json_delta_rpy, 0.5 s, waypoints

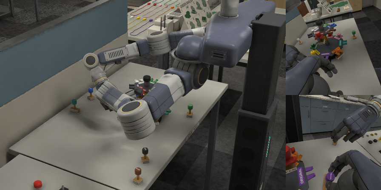R 435 79 102, -28 -26 -92, -69 72 1, 17, tips 15 29 125, 23 62 125, 6 60 125, -10 43 56, -22 41 51. L 309 172 127, -32 -14 -94, -38 92 -1, 41, tips 15 -18 125, 24 -75 126, 6 -74 126, -10 -41 66, -21 -39 59. Base. Camera -366 1414 1005, 41 -78 -47, -89 -46 1

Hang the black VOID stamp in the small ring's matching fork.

{"right": {"position": {"x": -45.7, "y": 9.4, "z": -3.6}, "rotation": {"roll": 0.1, "pitch": 0.1, "yaw": 29.5}, "grip": 0.02, "thumb": {"thumb_x": 0.9, "thumb_y": 13.1, "thumb_z": -3.3}, "index": {"index_x": -0.9, "index_y": -5.7, "index_z": -1.8}, "middle": {"middle_x": -0.2, "middle_y": -6.9, "middle_z": -3.0}, "ring": {"ring_x": -0.1, "ring_y": 0.3, "ring_z": -0.2}, "little": {"little_x": 0.4, "little_y": 0.0, "little_z": 0.0}}, "left": {"position": {"x": -37.6, "y": 58.3, "z": -30.4}, "rotation": {"roll": -0.8, "pitch": 3.4, "yaw": -12.7}, "thumb": {"thumb_x": 0.1, "thumb_y": 0.7, "thumb_z": 0.0}, "index": {"index_x": 0.0, "index_y": -0.1, "index_z": 0.0}, "middle": {"middle_x": 0.0, "middle_y": -0.1, "middle_z": 0.0}, "ring": {"ring_x": 0.0, "ring_y": 0.0, "ring_z": 0.2}, "little": {"little_x": 0.7, "little_y": 0.7, "little_z": -0.4}}, "base": {"forward": -0.2, "left": -0.1, "turn_left": 0.0}}
